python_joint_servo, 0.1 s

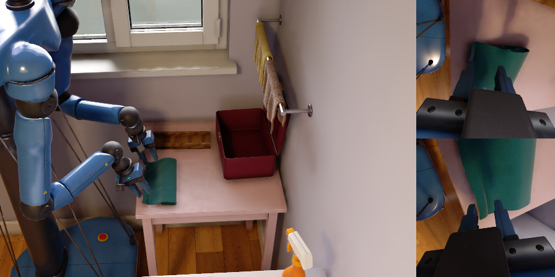R joints -49 -21 116 -18 -79 -41, 318 -46 40, 40 0 -92, 92 0 40, 30. L joints -27 -21 121 -7 -85 117, 340 115 55, 28 0 -96, 96 0 28, 36. Torso joints 672. Base. Camera 495 -1392 1468, 4 75 -66, 100 -5 0
right.servo_j([-0.852, -0.363, 2.022, -0.313, -1.386, -0.708])
right.gripper.move(0.030)
left.servo_j([-0.467, -0.371, 2.105, -0.123, -1.482, 2.037])
left.gripper.move(0.036)
torso.move(0.672)
base.move(0.000, 0.000, 0.000)

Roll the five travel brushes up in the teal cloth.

right.servo_j([-0.825, -0.380, 2.089, -0.303, -1.426, -0.750])
right.gripper.move(0.037)
left.servo_j([-0.450, -0.312, 2.107, -0.096, -1.583, 2.014])
left.gripper.move(0.051)
